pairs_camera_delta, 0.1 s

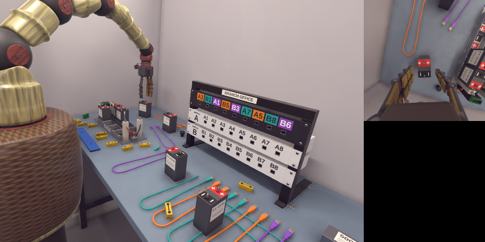R -237 -172 1321, -8 94 34, -51 25 -82, 64. Base. Camera 440, 9 -94 -33

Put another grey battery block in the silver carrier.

position x=+0 y=+4 z=+1 rotation rx=-0.1 ry=+0.0 rz=+0.0 | base forward=+0 left=+0 turn_left=+0.0
